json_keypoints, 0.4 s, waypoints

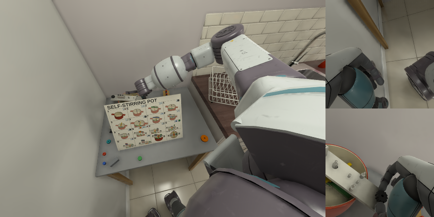R 691 -298 889, 4 -3 -100, 84 -53 4, 14, tips 23 34 133, 30 80 134, 9 56 87. L 80 221 561, -45 -1 -89, -89 0 45, 30, tips 21 -33 153, 30 -83 154, 6 -83 155. Base. Head -36 51. Camera 105 -44 1532, 51 -37 -78, -59 -81 0
{"right": {"points": [686.8, -294.6, 1009.3, 676.6, -288.4, 888.7, 705.5, -306.7, 890.2], "thumb": [23.1, 33.6, 132.7], "index": [29.7, 80.5, 134.5], "middle": [8.7, 56.0, 87.1]}, "left": {"points": [133.6, 222.3, 668.5, 57.5, 221.4, 572.4, 101.9, 221.5, 550.2], "thumb": [21.0, -33.1, 152.9], "index": [29.6, -82.9, 154.4], "middle": [6.0, -83.3, 154.9]}, "base": [0.0, 0.0, 0.000], "head": [-0.628, 0.891]}

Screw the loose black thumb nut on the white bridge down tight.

{"right": {"points": [686.7, -294.7, 1009.5, 681.0, -291.5, 889.2, 700.8, -304.0, 890.2], "thumb": [11.0, 41.3, 132.5], "index": [39.5, 71.5, 134.3], "middle": [8.8, 56.0, 86.3]}, "left": {"points": [133.3, 222.2, 668.5, 57.2, 221.3, 572.4, 101.7, 221.5, 550.1], "thumb": [21.0, -32.9, 153.0], "index": [29.6, -83.6, 154.6], "middle": [6.0, -83.1, 155.3]}, "base": [-0.1, -0.1, 0.000]}
